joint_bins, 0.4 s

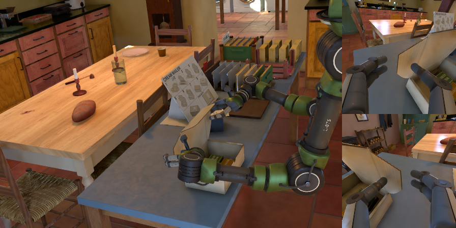R joints 19 7 94 76 -96 23, 624 -191 181, 79 50 -34, 54 -84 0, 50, tips 0 -34 145, 12 33 146, -12 33 146. L joints 18 8 93 76 -96 23, 628 179 181, 78 -52 -34, -55 -83 0, 50, tips 0 34 145, 12 -33 147, -12 -33 147. Torso joints 624. Base. Camera 43 1287 915, 43 -81 -41, -90 -42 -11

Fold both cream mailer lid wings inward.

120 126 131 127 135 131 102 128 128 128 128 128 128 128 128 128 120 126 130 127 135 130 102 128 128 128 128 128 128 128 128 128 128 128 128 128
